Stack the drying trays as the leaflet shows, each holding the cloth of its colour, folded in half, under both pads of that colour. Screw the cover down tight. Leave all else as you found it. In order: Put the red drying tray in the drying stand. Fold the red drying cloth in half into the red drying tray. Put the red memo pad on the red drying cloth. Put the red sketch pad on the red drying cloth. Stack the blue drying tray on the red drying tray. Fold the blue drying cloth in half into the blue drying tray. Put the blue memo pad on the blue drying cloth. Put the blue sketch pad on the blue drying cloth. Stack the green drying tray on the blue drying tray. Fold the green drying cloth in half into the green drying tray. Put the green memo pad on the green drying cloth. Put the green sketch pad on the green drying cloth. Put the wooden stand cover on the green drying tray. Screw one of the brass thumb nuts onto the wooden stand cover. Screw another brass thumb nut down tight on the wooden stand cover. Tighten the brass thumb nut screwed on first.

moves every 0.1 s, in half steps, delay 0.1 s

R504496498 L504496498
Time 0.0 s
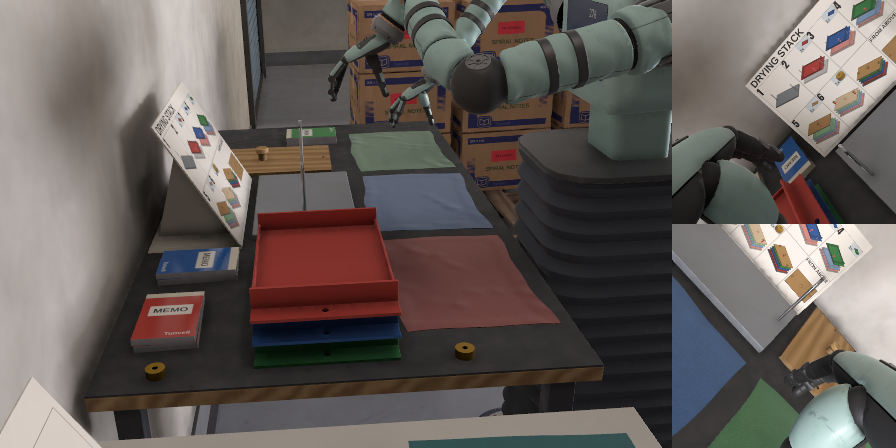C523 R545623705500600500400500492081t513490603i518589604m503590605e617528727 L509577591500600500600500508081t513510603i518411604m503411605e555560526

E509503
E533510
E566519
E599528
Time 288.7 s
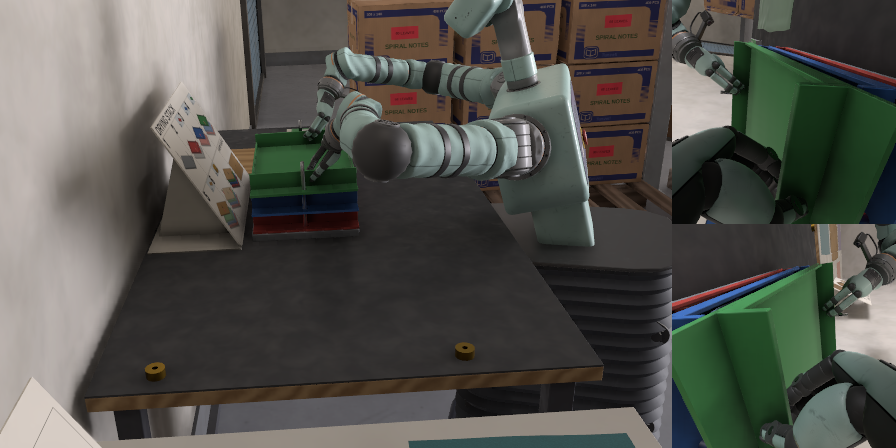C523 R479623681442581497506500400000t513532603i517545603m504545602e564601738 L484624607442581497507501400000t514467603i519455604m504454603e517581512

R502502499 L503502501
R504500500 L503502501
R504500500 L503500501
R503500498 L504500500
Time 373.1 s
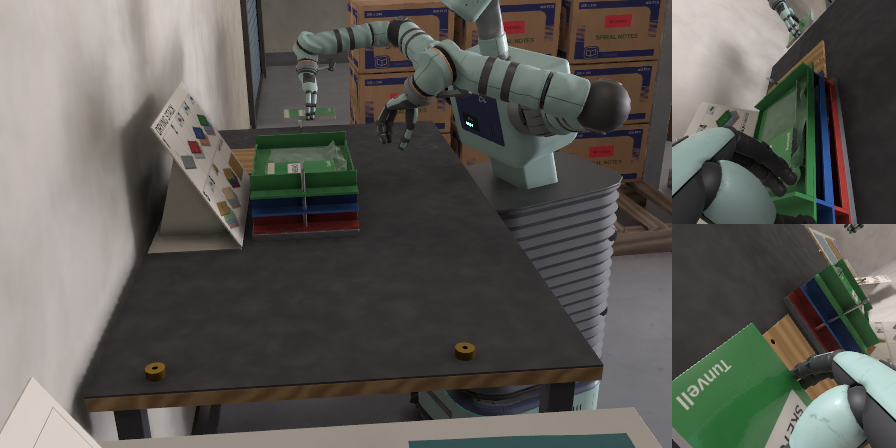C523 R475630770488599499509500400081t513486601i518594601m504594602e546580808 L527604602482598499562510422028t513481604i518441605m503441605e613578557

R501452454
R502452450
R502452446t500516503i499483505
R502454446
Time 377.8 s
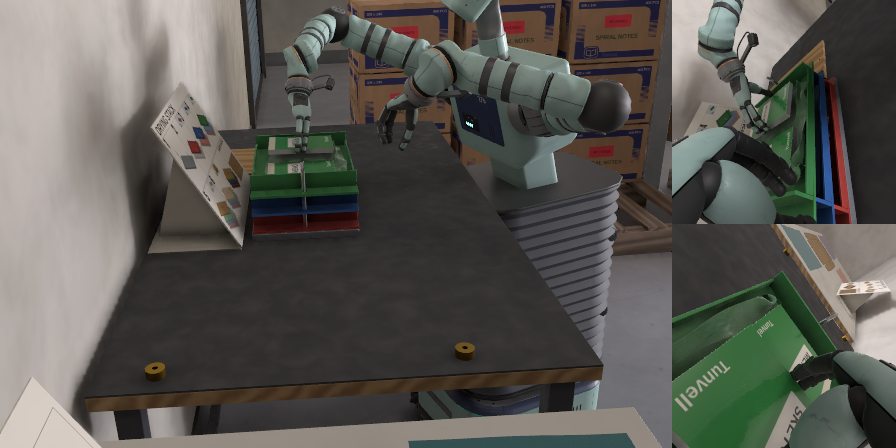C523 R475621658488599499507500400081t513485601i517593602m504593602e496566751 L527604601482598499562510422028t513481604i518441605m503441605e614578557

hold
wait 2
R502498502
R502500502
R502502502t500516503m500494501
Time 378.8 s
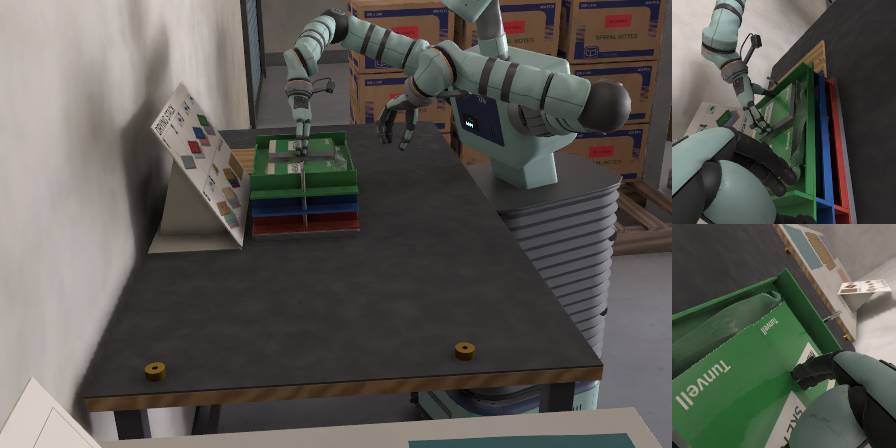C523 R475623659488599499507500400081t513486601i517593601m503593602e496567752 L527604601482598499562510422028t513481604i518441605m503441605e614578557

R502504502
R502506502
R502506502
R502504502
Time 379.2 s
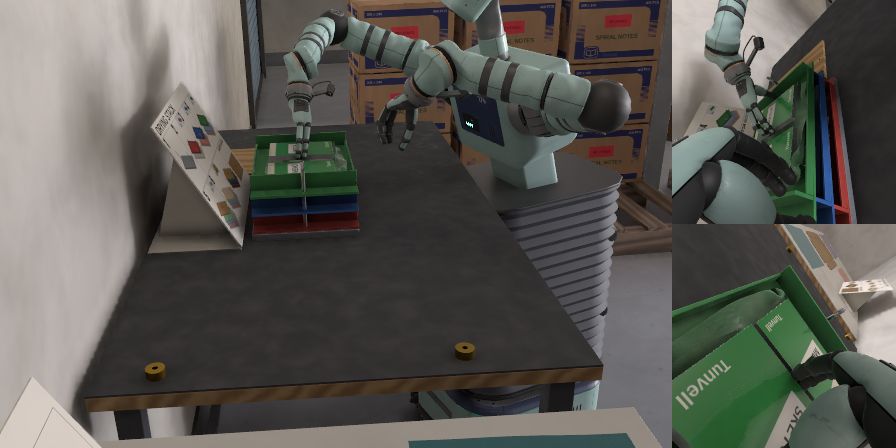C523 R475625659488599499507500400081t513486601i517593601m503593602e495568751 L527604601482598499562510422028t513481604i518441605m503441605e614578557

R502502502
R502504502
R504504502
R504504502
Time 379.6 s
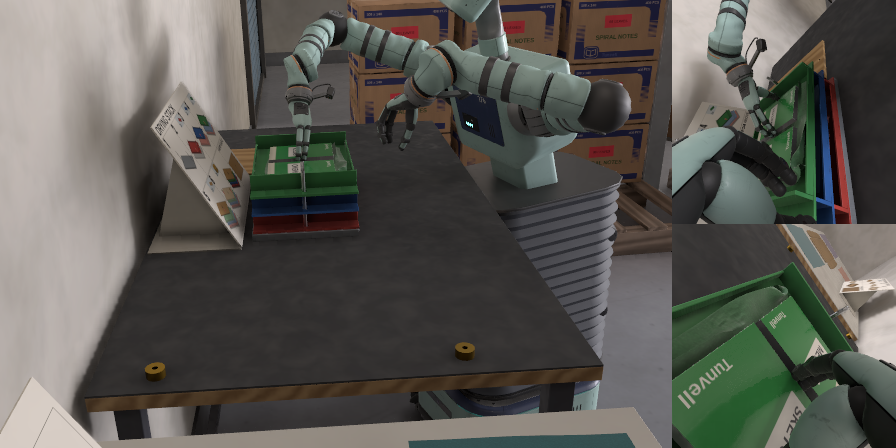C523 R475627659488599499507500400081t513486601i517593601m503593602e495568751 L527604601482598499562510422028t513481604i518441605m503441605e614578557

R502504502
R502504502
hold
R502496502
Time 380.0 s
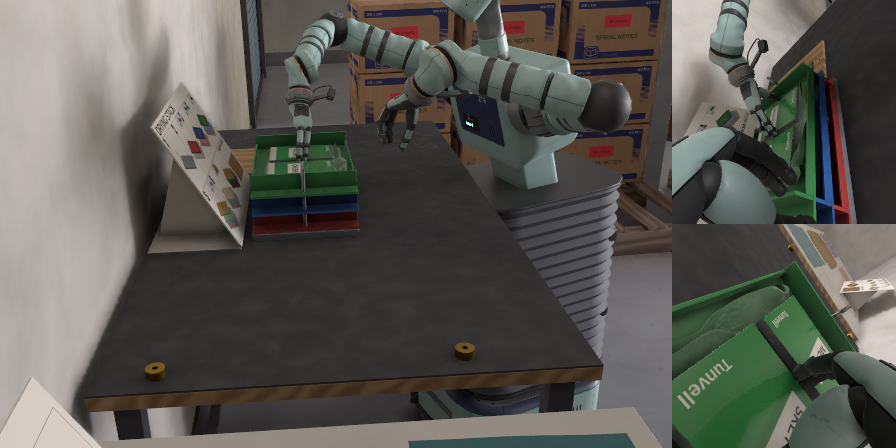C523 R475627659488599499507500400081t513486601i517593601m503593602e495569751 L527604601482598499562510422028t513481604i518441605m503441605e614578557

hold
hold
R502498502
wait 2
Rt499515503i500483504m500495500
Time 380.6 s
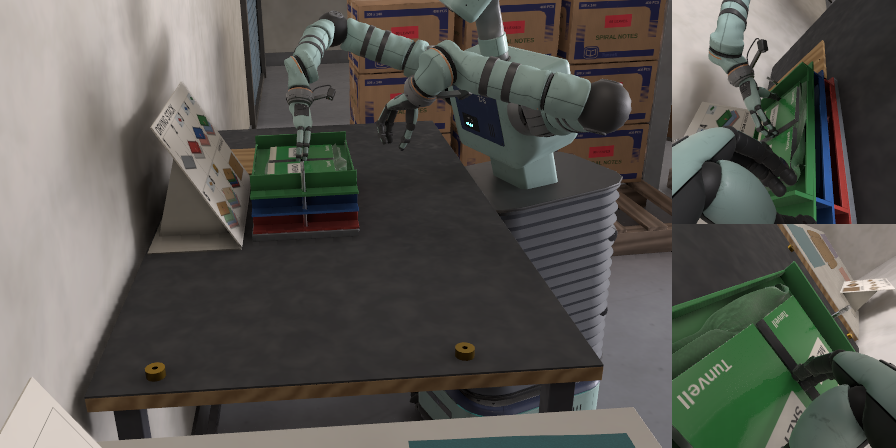C523 R475627659488599499507500400081t513484601i517595601m503595602e495569751 L527604601482598499562510422028t513481604i518441605m503441605e614578557

Rt499507502i500492503m500498501
Rt500499500i500501500m500501500
Rt500499499i500501499
Rt500498499i500501499m500501499
Rt499498499i500501499m500502498
Rt498498499i500502499m500502498
Rt497499499
Rt500499499
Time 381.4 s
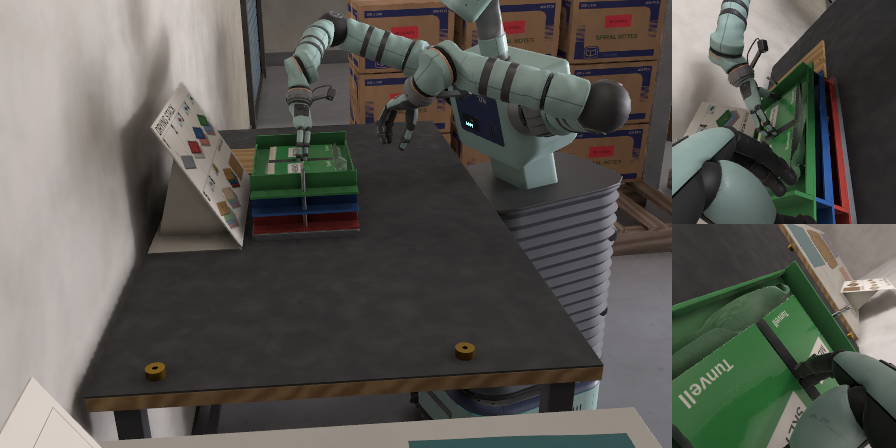C523 R475627659488599499507500400081t512482599i517597600m503597600e495569751 L527604601482598499562510422028t513481604i518441605m503441605e614578557

R502498502m500502500
Rt502499500
Rt501499500i500501500
hold
Ri500501499
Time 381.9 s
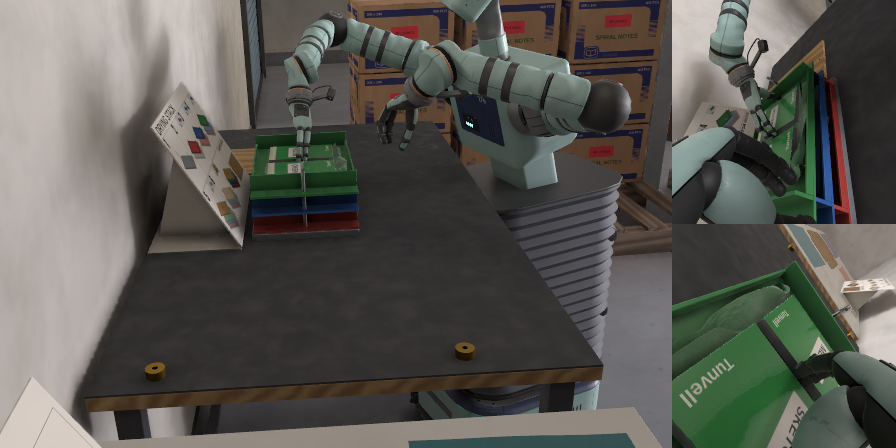C523 R475627659488599499507500400081t513480598i517598599m503599600e495569751 L527604601482598499562510422028t513481604i518441605m503441605e614578557

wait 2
R502494502
R502490502
R502486502
R502480502i500499501
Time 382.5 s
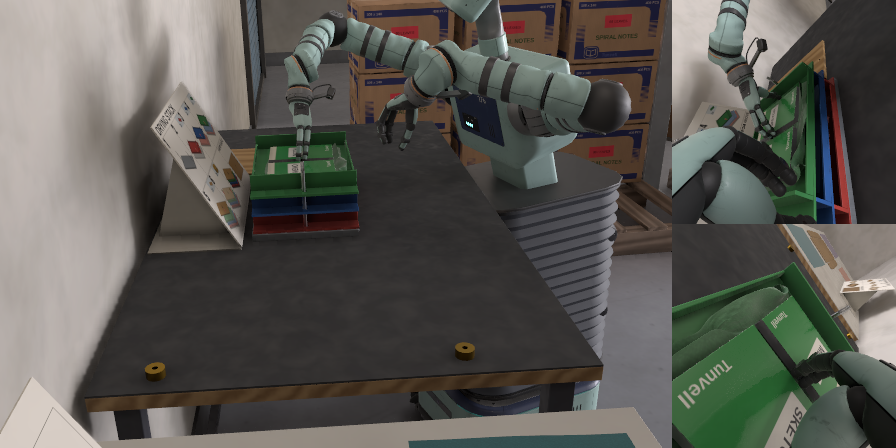C523 R475626659488599499507500400081t513480598i517599598m503599600e495568752 L527604601482598499562510422028t513481604i518441605m503441605e614578557

R502470502
R502464502m500499500
R501458506498504500500t500501500
R499450510498508498500i500499501
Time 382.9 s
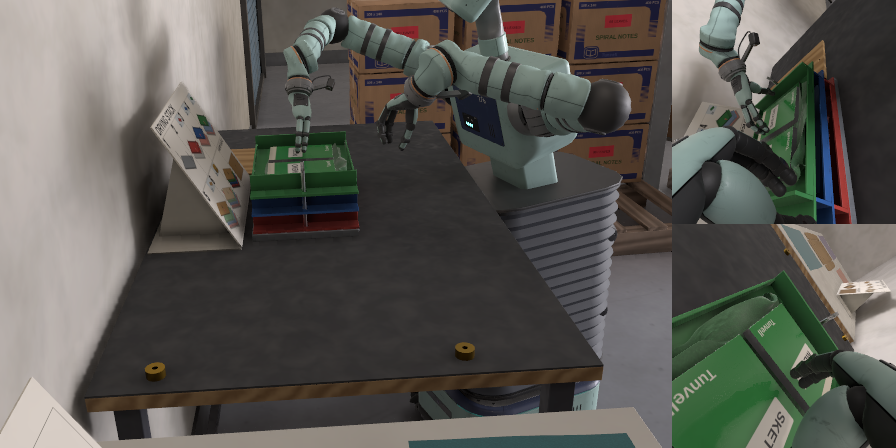C523 R475619659488599499506500400081t513480598i517598599m503598600e496566753 L527604601482598499562510422028t513481604i518441605m503441605e614578557

R498444516498512498500t500502501i500498501
R495440522498516496500t500506503i500495502m500498501
R492446529498520496500t500502501i500498501m500501500
R490458537498522496500t500505502i500495502m500498500e519478524
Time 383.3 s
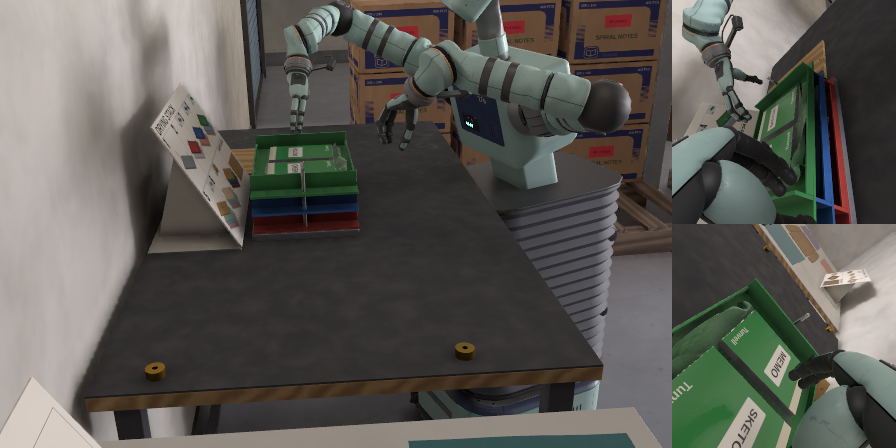C523 R474607664491600499494498400081t513484600i517594601m503597601e500561757 L527604601482598499562510422028t513481604i518441605m503441605e614578557

R487472545498526496500t500499500i501499501m500498502
R484484552498530498500t500501500i500499500m500499500
R483492558498530498500t500507502i500495502m500497501
R481494560498530498500t500502501i500499501m500496502
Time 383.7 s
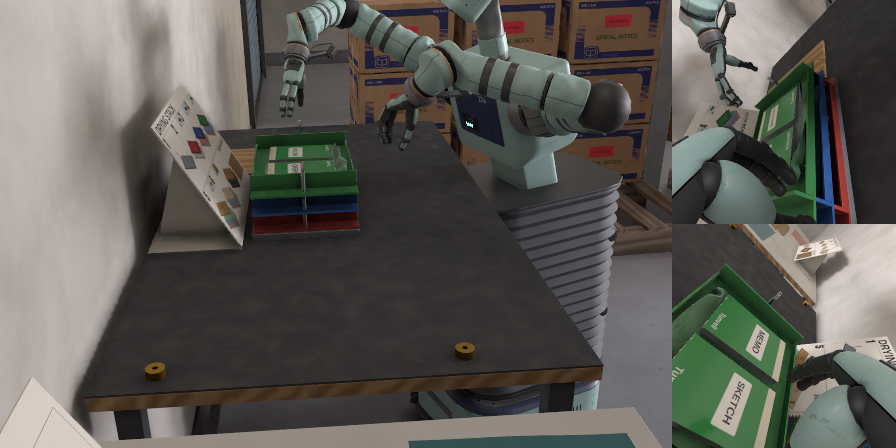C523 R470604675493600499472497404081t513487601i518592602m503595601e505559766 L527604601482598499562510422028t513481604i518441605m503441605e614578557

R481494560500532498500t500501502i500499502m500497503
R483496560500532496500t500500501m500497503
R481498560498532498500t500503501i500498501m501500500
R481500558498532498500t500508502i500493502m500497500
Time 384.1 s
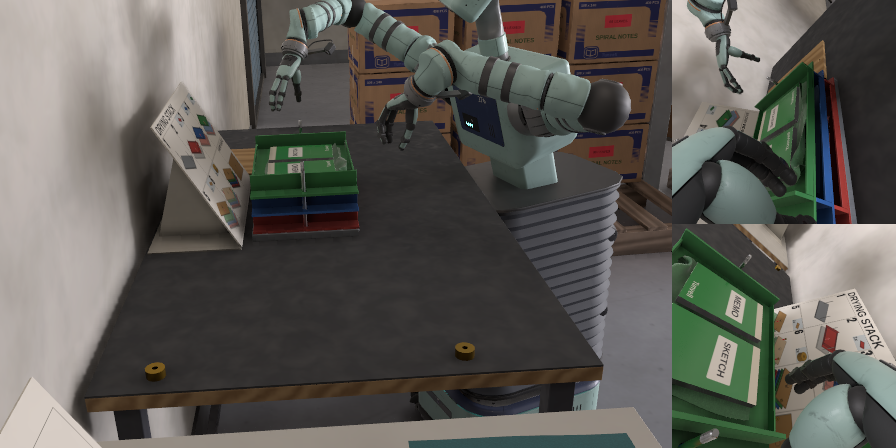C523 R466603688495600499450497414081t513489603i518590604m503592604e510560775 L527604601482598499562510422028t513481604i518441605m503441605e614578557

R479502556500532498500t500502501i500498501m500497501
R479508554500532498500t500503501i500498501m500498501e516500520
R478512550498530498500t500510502i500494502m500496501
R478516546500530498500t500501500i500498500
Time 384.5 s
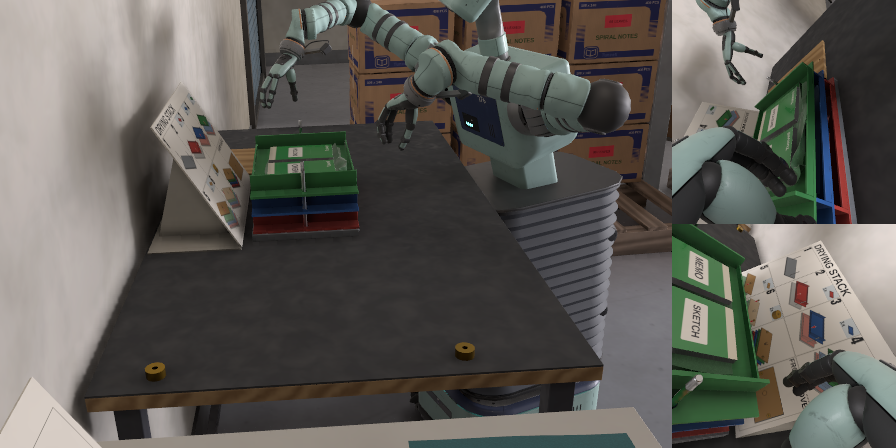C523 R460605699497600499430497428080t513495605i517586605m504589605e514561782 L527604601482598499562510422028t513481604i518441605m503441605e614578557

R477522544500532498500
R477522544500532498500t500496499i500504499
R477520544500532500500i500502499m500498500
R477520544500532500500t500501500i500502499m500499500
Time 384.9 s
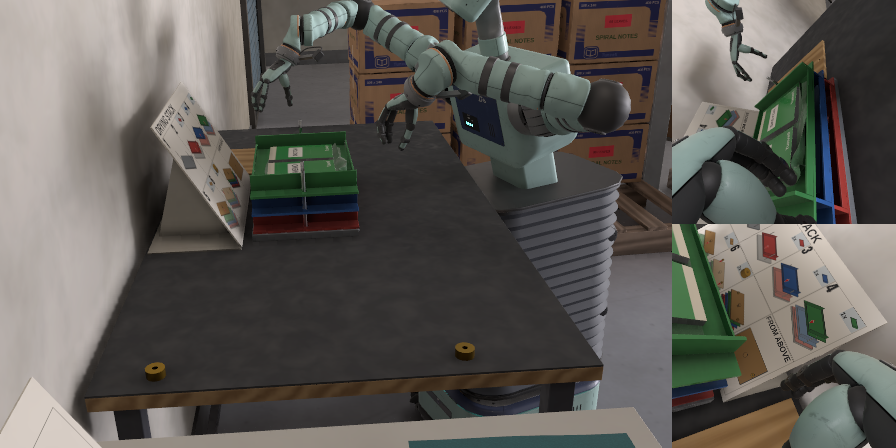C523 R455611709498600500415498448079t513494604i517585606m504586605e515563785 L527604601482598499562510422028t513481604i518441605m503441605e614578557

R476520546500532498500t500502500
R476520546500532498500t500507501i500499500m500498500
R479524542500532500500t500502500i500497500m500497500
R479528538500530500500t500504501i500497501m500498500
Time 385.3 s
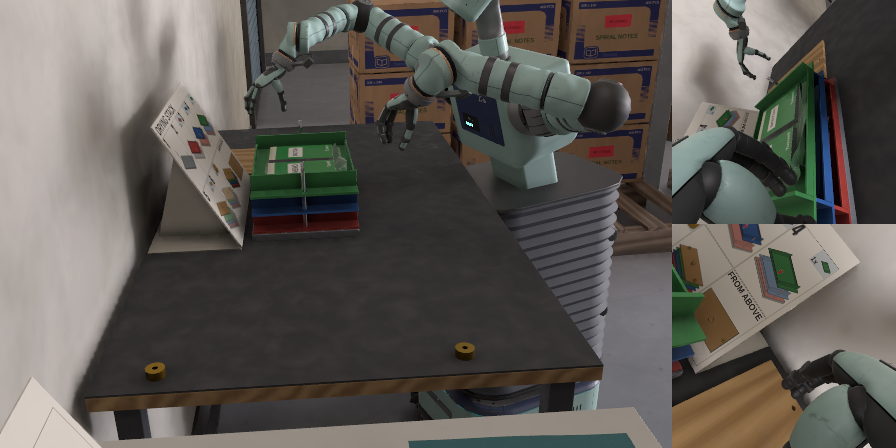C523 R449616719500600499405499470073t513498605i517583605m504584605e516565787 L527604601482598499562510422028t513481604i518441605m503441605e614578557

R480534532500530500500t500509501i500494501m500497500
R483538526500530500500t500501500i500499500m500499500
R486540518502526500500t500505500i500496500m500497500
R488538513502522500500t500495499i500501499m500499500
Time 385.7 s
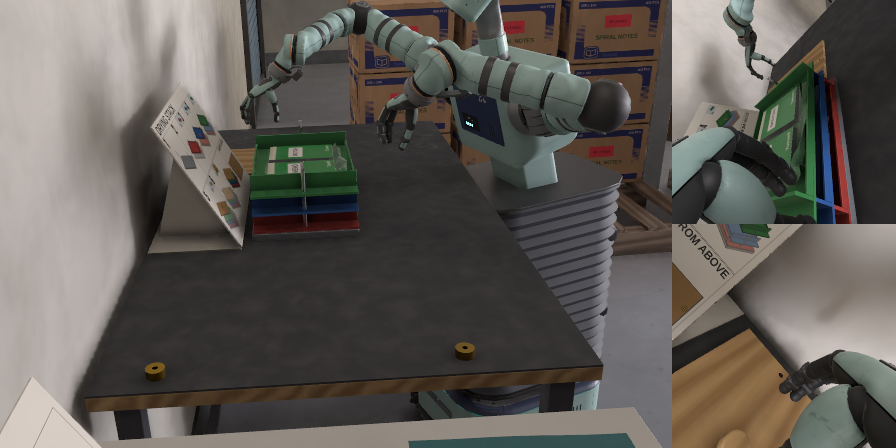C523 R445625725500600500400500492065t513502605i517579606m504581605e514567785 L527604601482598499562510422028t513481604i518441605m503441605e614578557

R493530511500516500500e486496482
R497518508500510502500
R500506504500506502500
hold
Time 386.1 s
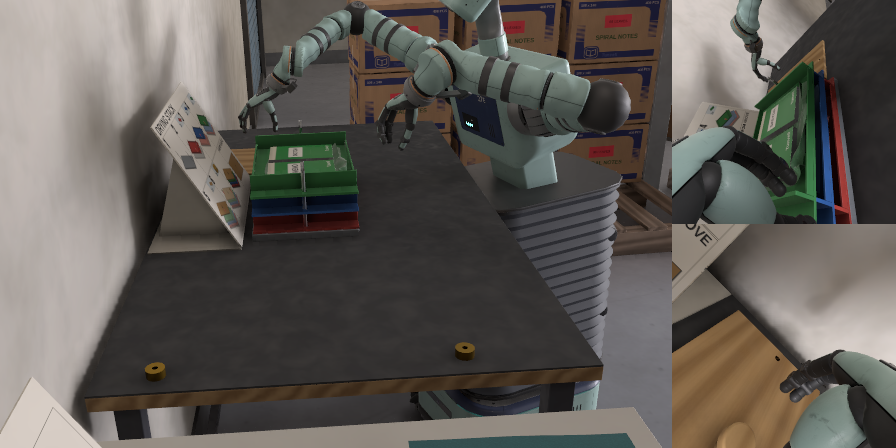C523 R443631726499600500400500501069t513499605i517580605m504581605e512566783 L527604601482598499562510422028t513481604i518441605m503441605e614578557

hold
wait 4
R502498498
hold
R502496500
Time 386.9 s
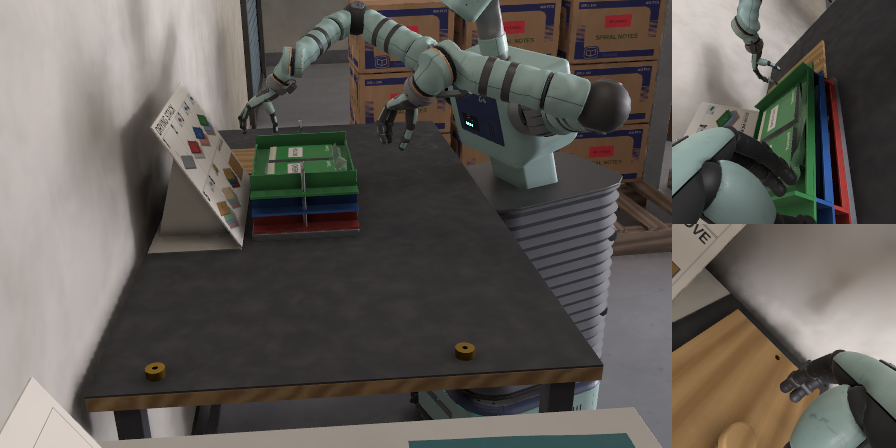C523 R443631726500600500400500501070t513498605i517580605m504581605e512566783 L527604601482598499562510422028t513481604i518441605m503441605e614578557

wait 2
Rt500499500i500502500
Rt500496500i500505500m500503500
Rt500493499m500506500
Rt500493499i500504500m500508500
Rt500495499i500504499
hold
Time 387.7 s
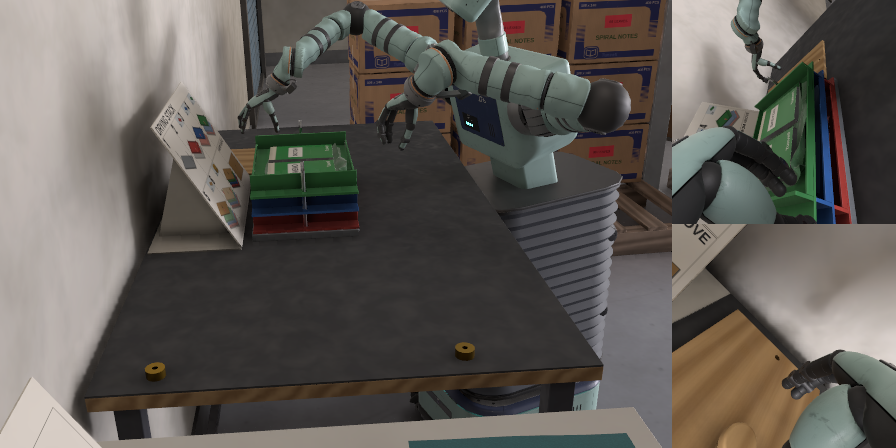C523 R443631726500600500400500501081t513491604i518587605m504588605e512566783 L527604601482598499562510422028t513481604i518441605m503441605e614578557

hold
hold
Rt500503501i500499500m500497500
R502500500t500504501i500498500m500498500
R502504502t500511503i500494502m500496501
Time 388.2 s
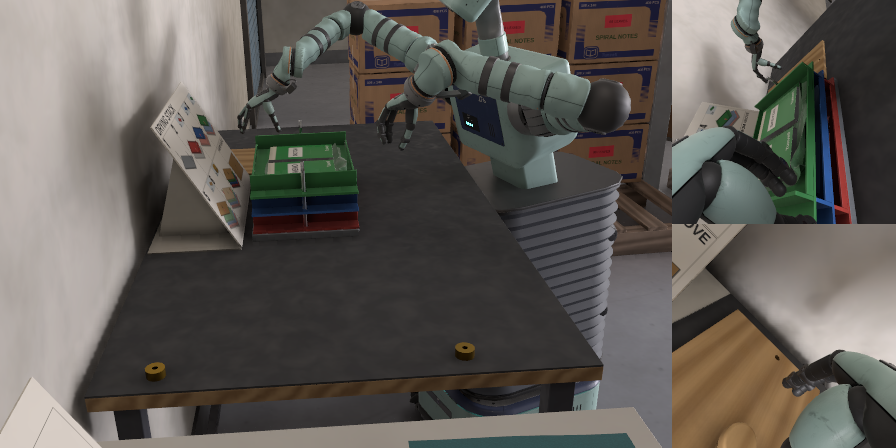C523 R443631726499600500400499501081t513491604i517584606m504588605e512566783 L527604601482598499562510422028t513481604i518441605m503441605e614578557

R502506502t500503500i500500499m500496500
R502506500t500507501i500501499m500498500
R502508500t500499499i500504499
R502508500500502498500t500501499i500498499m500496500
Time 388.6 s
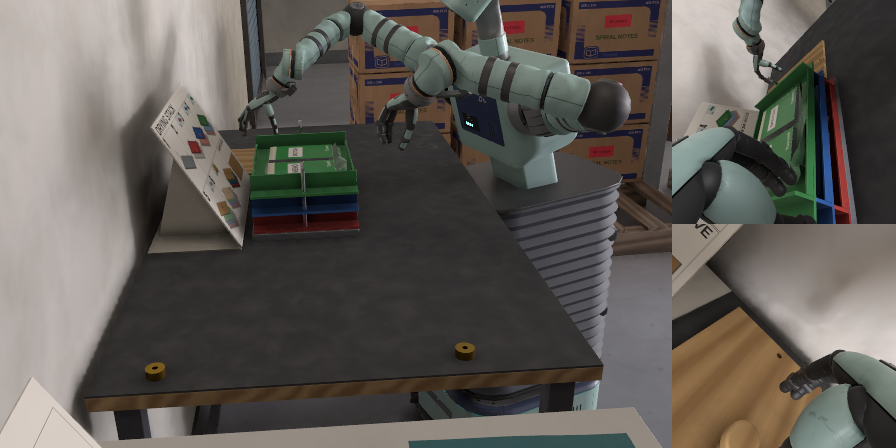C523 R443633726499600500400499501072t513499605i517582606m504584605e511567783 L527604601482598499562510422028t513481604i518441605m503441605e614578557

R502508502t500507501i500494501m500496500
R500508502500500500500t500501500i500500499m500499500
R500508500t500502500i500497500m500495500
R502508500
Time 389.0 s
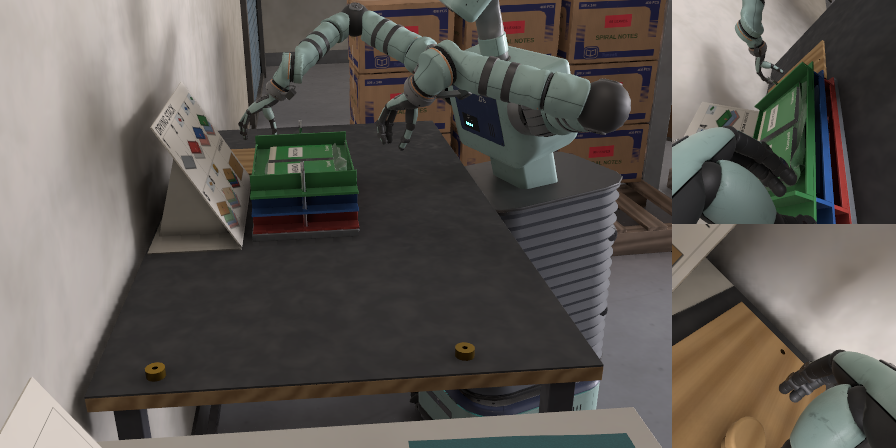C523 R443635726500600500400500502067t513501605i517580606m504581605e511567782 L527604601482598499562510422028t513481604i518441605m503441605e614578557

R502508502t500502500i500498500m500499500
R502508502t500512500i500493500m500497500
R502508502t500502500i500498500
R502506500t500507500i500496500m500495500
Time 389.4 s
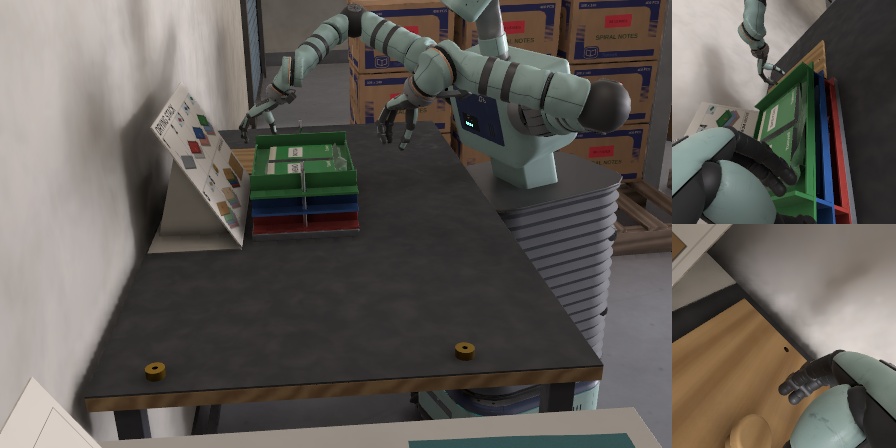C523 R443638726500600500400500502056t513507605i517574606m504577605e510568782 L527604601482598499562510422028t513481604i518441605m503441605e614578557

R502506500t500497500i500501500m500499500
R502508500t500500499i501500500
R502508500t500497500m500499500
R502508502t500499500m500498500
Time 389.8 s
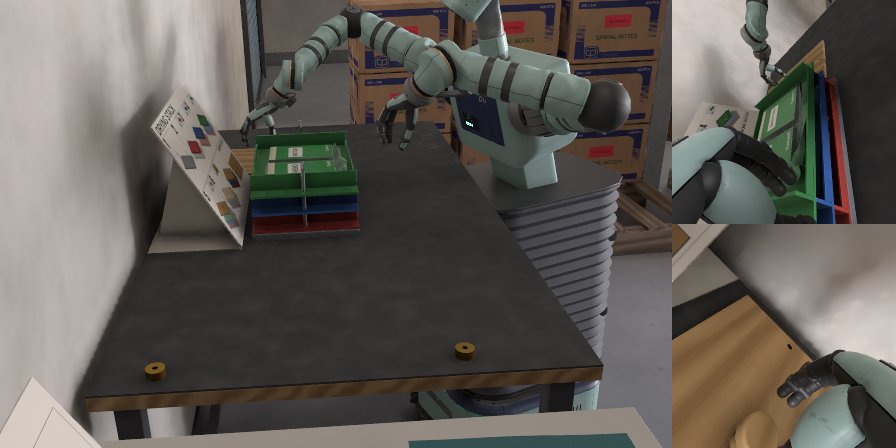C523 R443640726500600500400500502054t513507605i518574606m504575605e509569781 L527604601482598499562510422028t513481604i518441605m503441605e614578557

R502508502t500502500m500499500
R502508500t500508500i499497500m500498500
R502508500t500501500i500498500
R502508500t500502500i500498500m500497500
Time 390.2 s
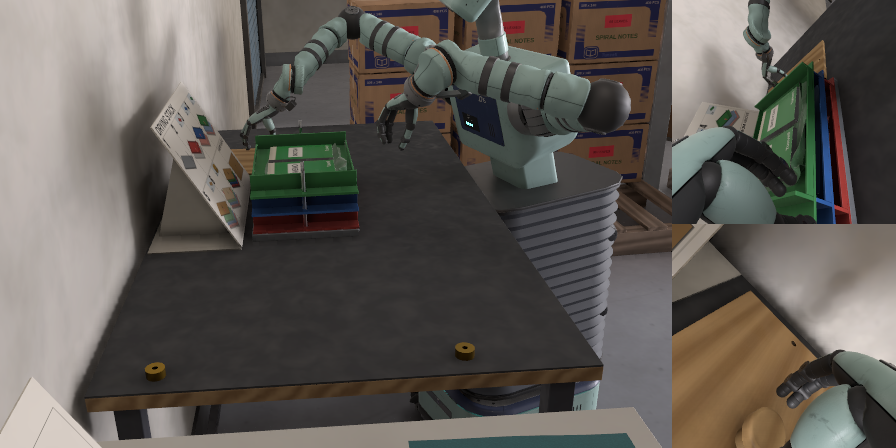C523 R443643726500600500400500502050t513510605i518572606m504573605e509569781 L527604601482598499562510422028t513481604i518441605m503441605e614578557

R502508500t500497500m500499500
R502506500
R502502500m500501500
hold
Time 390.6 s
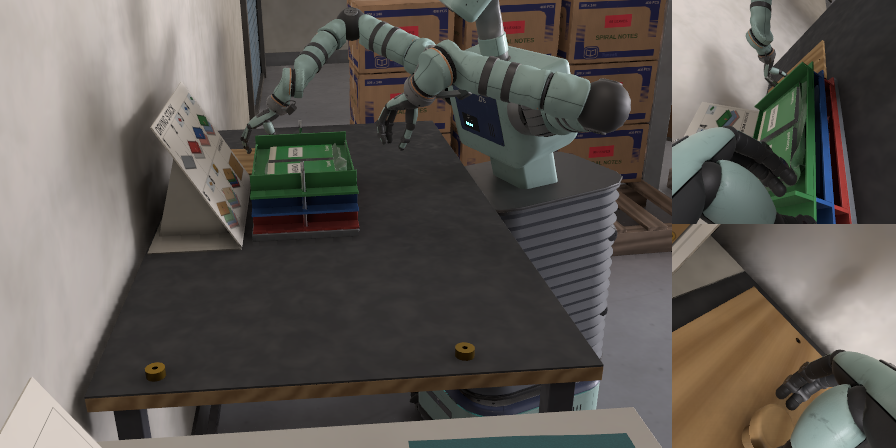C523 R443645726500600500400500502050t513508605i518571606m504571605e508570781 L527604601482598499562510422028t513481604i518441605m503441605e614578557

hold
Rm500498500
Rt500501500m500499500
Rt500511499i500493499m500496499
Rt500502500i500497500m500497500
Rt500509499i500494500m500495500
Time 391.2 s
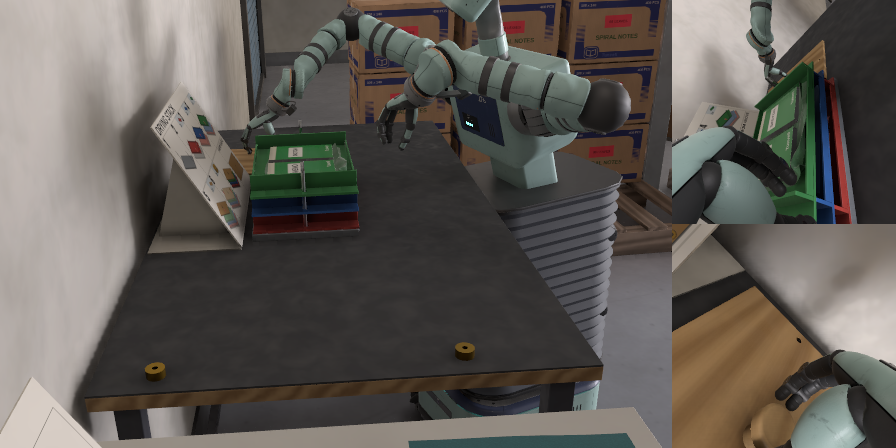C523 R443645726500600500400500502042t513513605i518567605m504568605e508570781 L527604601482598499562510422028t513481604i518441605m503441605e614578557

Rt500498500i500501500m500499500
Rt500499500i500498500m500498500
Rt499500500m500498500
R502498500t500502500i500498500
Rt500505500i500495500m500495500
Rt500503500i500498500m500499500
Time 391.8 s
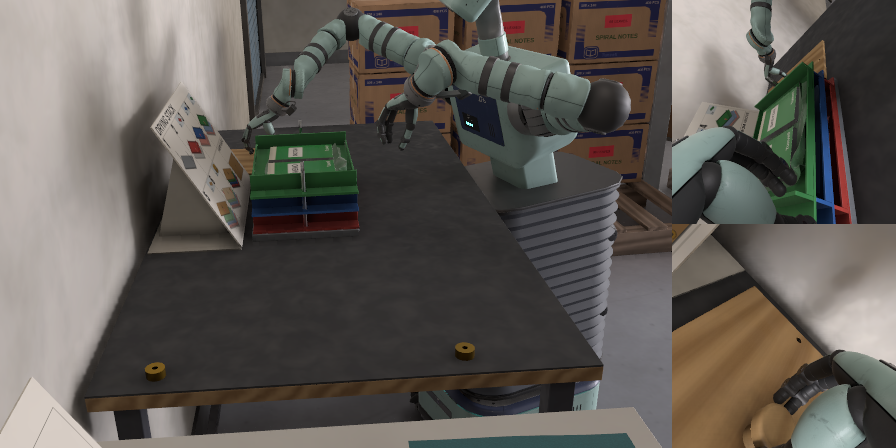C523 R443645726500600500400500502038t512513605i518565606m504564605e508570781 L527604601482598499562510422028t513481604i518441605m503441605e614578557

Rt501512498i500493499m500497499
Rt502521495i499488497m500495499
Rt502523494i499487497m500494499
Rt502519495i500490497m500496499
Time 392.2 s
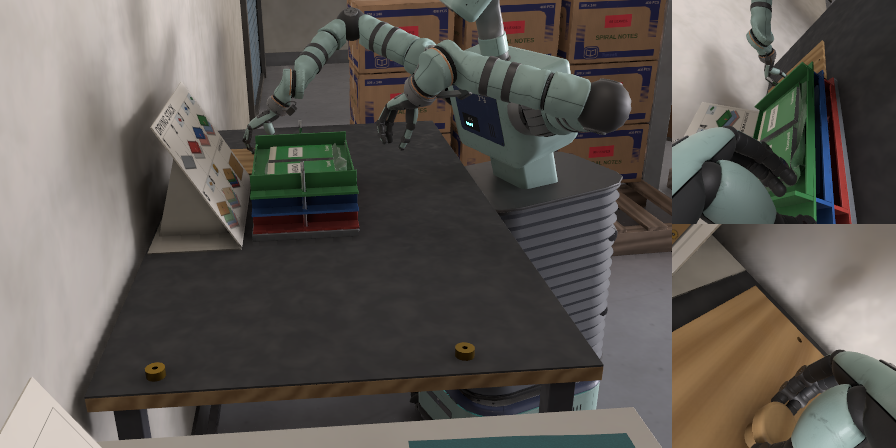C523 R443645726500600500400500502029t513518604i518559605m504560605e508570781 L527604601482598499562510422028t513481604i518441605m503441605e614578557

Rt503527491i500484495m500494498
Rt503528490i499482494m500493497
Rt503532488i499478493m500489497
Rm500488497
hold
Rt503531488m501489497
Rt503529490i498481494m501491497
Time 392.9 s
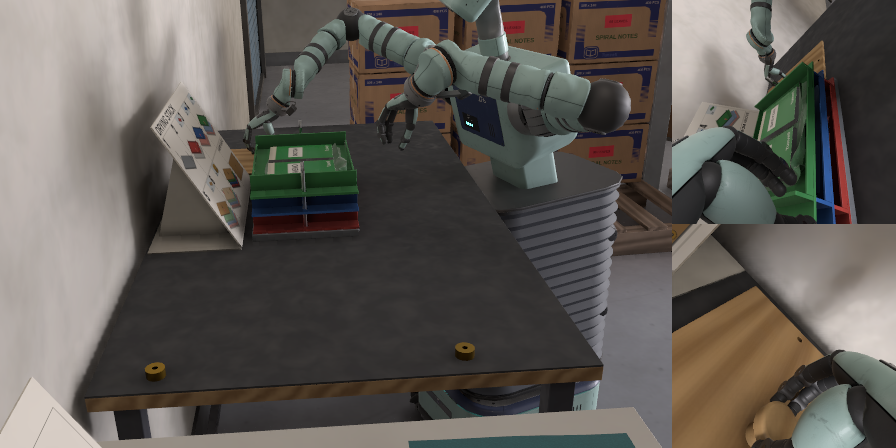C523 R443645726500600500400500502028t512519604i518559605m503559605e508570781 L527604601482598499562510422028t513481604i518441605m503441605e614578557

Rt503527491i498483495
Rt503525492i498484495m500492497
Rt502523493i499485496m500493498
Rt502522494i499486496
R502496502t502521494
R502494502i499487496
R502492500m501494498
R502488500t503523494i499485496m501493498
R502482500t503525492i499484495m501492497
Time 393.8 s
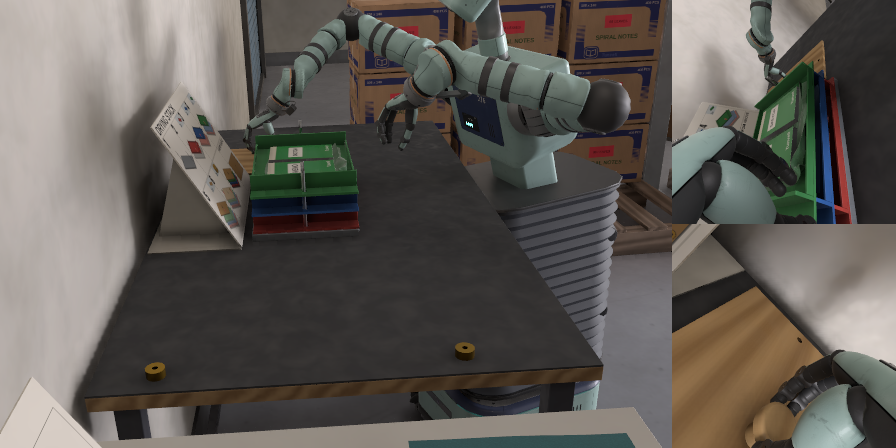C523 R443645727500600500400500502028t512518604i518559605m503560605e508570781 L526604601482598499562510422028t513481604i518441605m503441605e614578557

R502480500
R504480498t502524492
R504476498
R502476500
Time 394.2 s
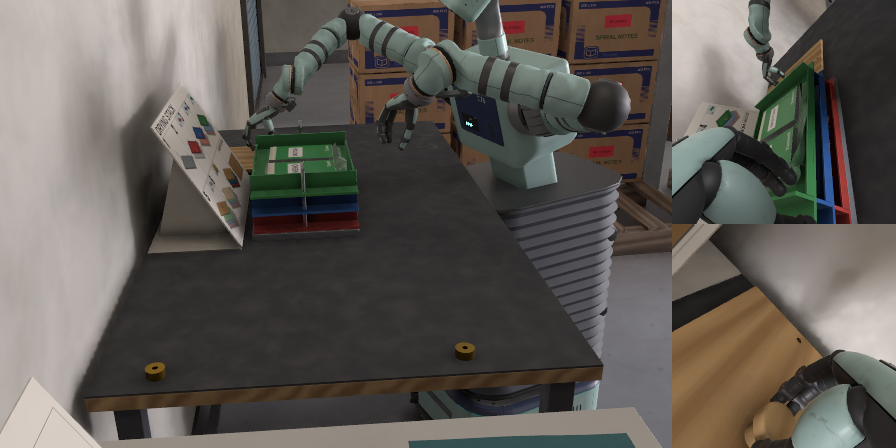C523 R443641726500600500400500502028t513519604i518559605m504560605e509569782 L526604602482598499562510422028t513481604i518441605m503441605e614578557

R502482500
R502486500
hold
hold
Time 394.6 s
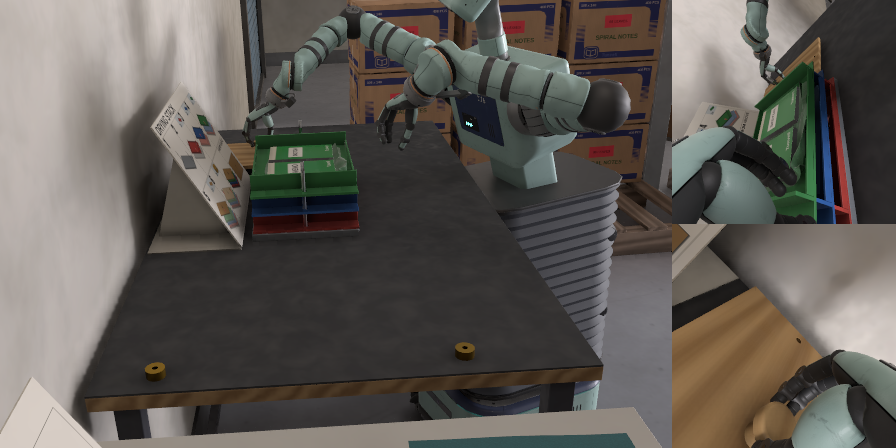C523 R443640727500600500400500502028t513519604i518559605m504560605e510569782 L526604602482598499562510422028t513481604i518441605m503441605e614578557

R504492500
hold
Rt503523493i499485495
hold
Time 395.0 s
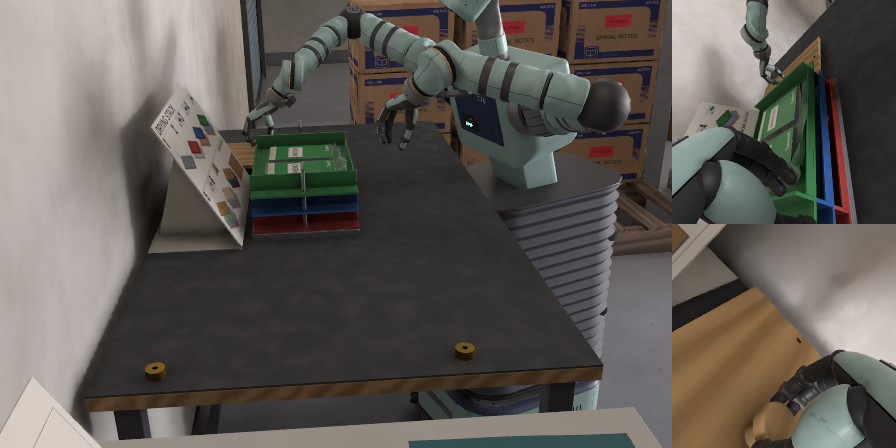C523 R443640727500600500400500502028t513519604i518559605m504560605e510569782 L526604602482598499562510422028t513481604i518441605m503441605e614578557

R502490500
R504488500
R506484503
R505480505
